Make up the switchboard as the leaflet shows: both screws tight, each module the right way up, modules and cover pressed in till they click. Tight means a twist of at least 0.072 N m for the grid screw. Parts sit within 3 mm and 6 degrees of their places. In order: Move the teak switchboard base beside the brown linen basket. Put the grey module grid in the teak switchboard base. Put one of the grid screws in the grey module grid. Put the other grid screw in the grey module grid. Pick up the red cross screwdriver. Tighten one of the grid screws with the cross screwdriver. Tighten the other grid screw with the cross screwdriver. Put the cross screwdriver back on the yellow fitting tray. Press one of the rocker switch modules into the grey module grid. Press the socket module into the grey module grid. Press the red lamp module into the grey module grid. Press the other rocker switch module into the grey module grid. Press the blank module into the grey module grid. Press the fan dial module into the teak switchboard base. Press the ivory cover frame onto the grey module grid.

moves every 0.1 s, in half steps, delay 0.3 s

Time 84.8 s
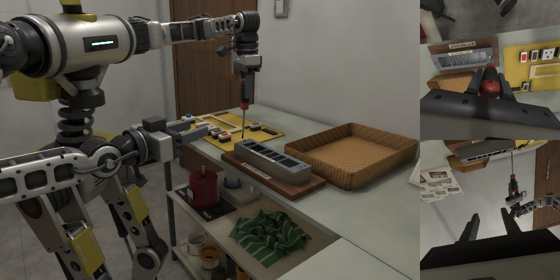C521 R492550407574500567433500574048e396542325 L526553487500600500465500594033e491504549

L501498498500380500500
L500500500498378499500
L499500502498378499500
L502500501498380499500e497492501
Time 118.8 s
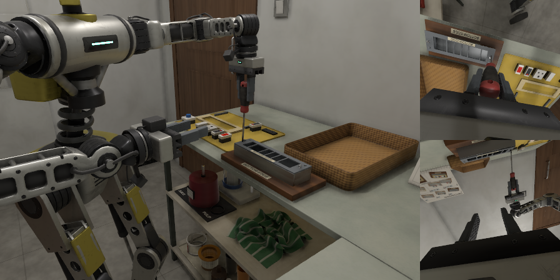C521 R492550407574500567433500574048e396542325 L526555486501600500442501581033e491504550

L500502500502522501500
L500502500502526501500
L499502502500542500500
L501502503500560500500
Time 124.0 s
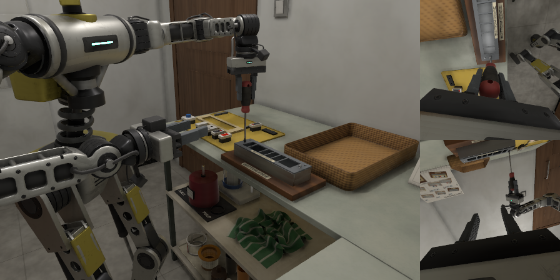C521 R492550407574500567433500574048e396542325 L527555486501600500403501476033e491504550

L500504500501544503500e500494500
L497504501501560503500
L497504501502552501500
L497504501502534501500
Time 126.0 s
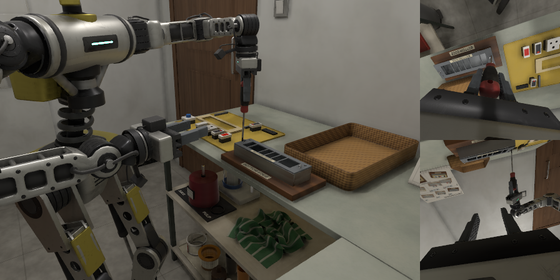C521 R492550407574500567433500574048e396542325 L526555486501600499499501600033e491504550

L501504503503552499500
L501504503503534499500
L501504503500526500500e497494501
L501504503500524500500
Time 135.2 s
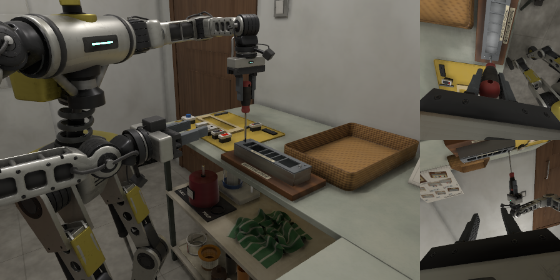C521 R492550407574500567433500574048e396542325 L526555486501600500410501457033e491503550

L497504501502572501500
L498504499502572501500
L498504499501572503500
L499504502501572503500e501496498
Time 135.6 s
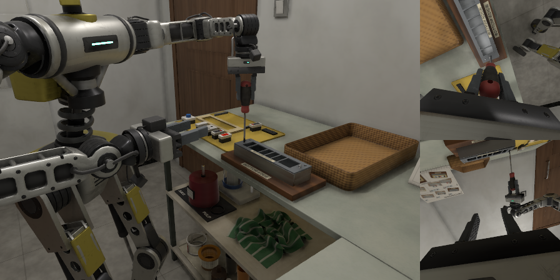C521 R492550407574500567433500574048e396542325 L526555487501600499400501509033e491503550

L499504502502572501500
L497504501502572501500
L497504501502574501500
L499504502502574501500
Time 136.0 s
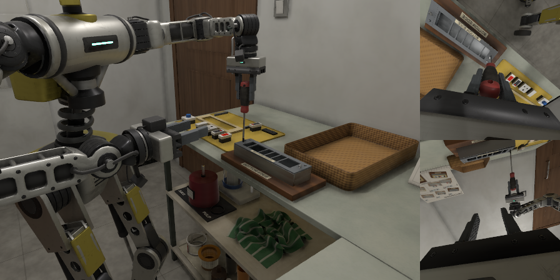C521 R492550407574500567433500574048e396542325 L526555486501600499419501558033e491503550

L499504502502572501500
L499504502502570501500
L499504504502572501500e501498498
L499504504502572501500
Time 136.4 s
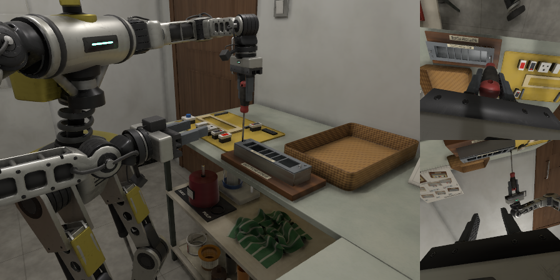C521 R492550407574500567433500574048e396542325 L526555486501600499461501592033e491504550

L499504502502572501500
L499504502502572501500
L501504503502572501500
L501504503503572499500
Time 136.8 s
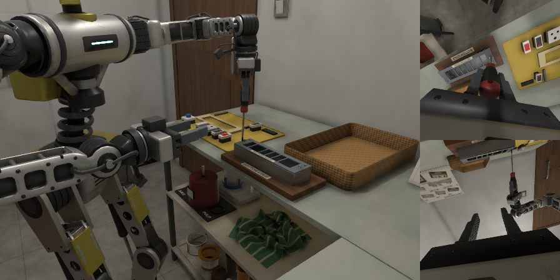C521 R492550407574500567433500574048e396542325 L526555487501600499513501599033e490504550

L501504503503566499500e501494496
L499504502503542499500
hold
hold
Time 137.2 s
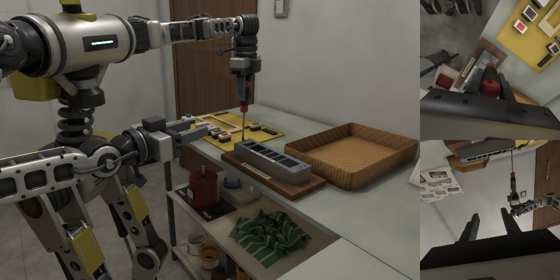C521 R492550407574500567433500574048e396542325 L526555487501600499562500579033e491504550

L502504501500500500500
hold
hold
L500494500500488500500
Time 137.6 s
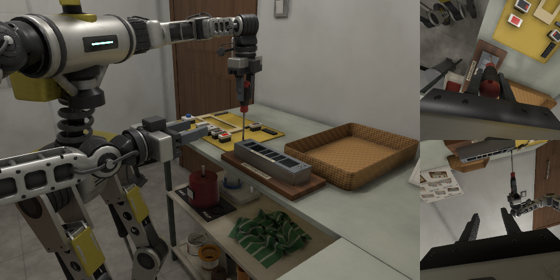C521 R492550407574500567433500574048e396542325 L526555487501600500571500571033e491503550

L500488500500470500500
L500488500500434500500
L500494500500400500500
L500500500500384500500
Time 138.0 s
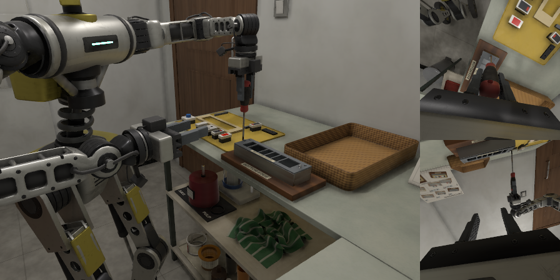C521 R492550407574500567433500574048e396542325 L526554487500600500566500575033e491503550

L501500498500380500500
L501500498498380499500e501496498
L500500500498380499500
L500500500498380499500
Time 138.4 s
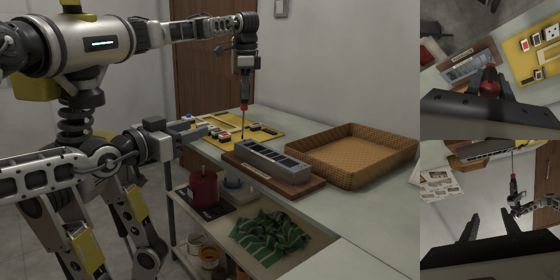C521 R492550407574500567433500574048e396542325 L526553487501600500510500599033e491503550

L501500498499380502500
L501498498499380502500e500494500
L500500500500378500500
L502498501498378499500
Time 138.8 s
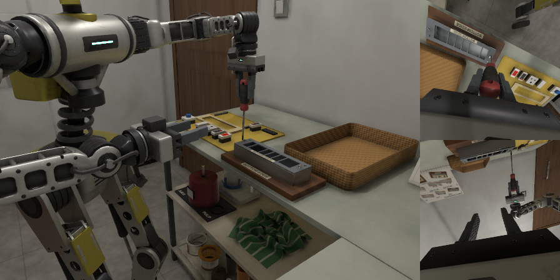C521 R492550407574500567433500574048e396542325 L526553487501600500421501562033e491503550

L502500501498380499500
L502500501500380500500
L500500500500388500500e501494498
L500498500500430500500
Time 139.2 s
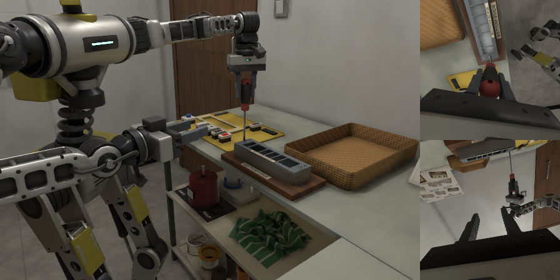C521 R492550407574500567433500574048e396542325 L526553486501600499403500476033e491503550

L500498500500474500500
L500500500
hold
hold
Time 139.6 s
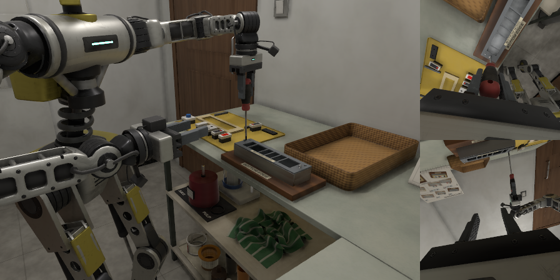C521 R492550407574500567433500574048e396542325 L526553486501600500436500423033e491502550

hold
L502500505
L505500508499500502500
L504504506
L502508501
L500510500
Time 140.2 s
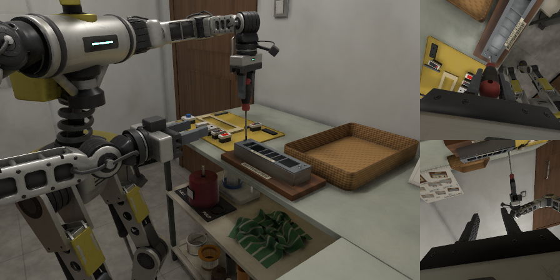C521 R492550407574500567433500574048e396542325 L526553487501600500437500422033e491502550

L500508500
hold
hold
L500502500500530500500
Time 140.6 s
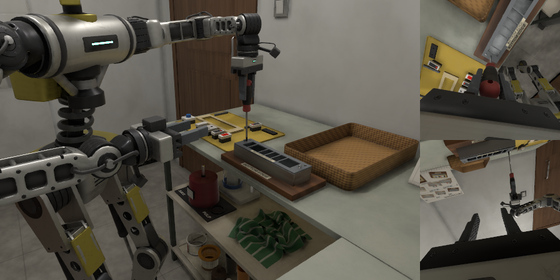C521 R492550407574500567433500574048e396542325 L527555488500600500437500422033e491503550

L501502498500560500500
L501502498500570500500
L501502498499572502500
L499502497499572502500
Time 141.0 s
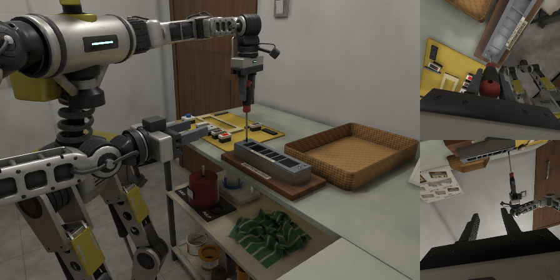C521 R492550407574500567433500574048e396542325 L527555488500600500436500424033e491503550

L498502499499572502500
L498502499499572502500
L498502499499572502500e501496498
L498502499501572503500
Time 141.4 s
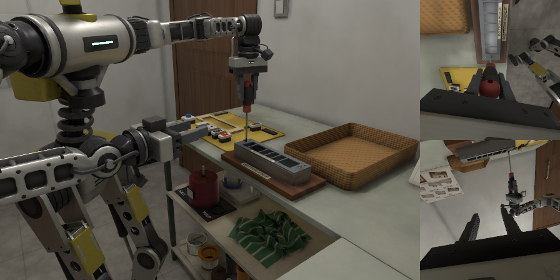C521 R492550407574500567433500574048e396542325 L528555487500600500406500466033e491503550

L500502500502570501500
L499502502502570501500
L499502502502572501500
L499502502502572501500
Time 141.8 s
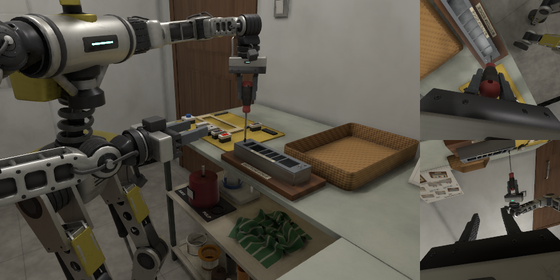C521 R492550407574500567433500574048e396542325 L528555487500600499404500526033e491503550

L497502503502572501500
L497502503504572501500e500492500
L499502502504572500500
L502502501503570499500
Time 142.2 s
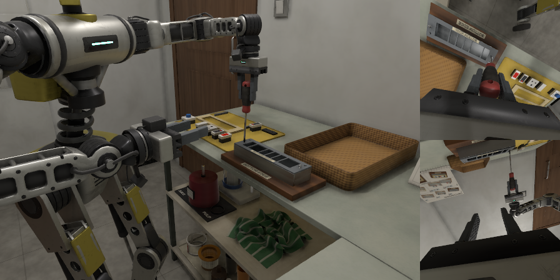C521 R492550407574500567433500574048e396542325 L528555486500600498430502572033e491504550

L501502503501570498500
L501502503501572498500
L501502503501572496500
L502502501501572496500
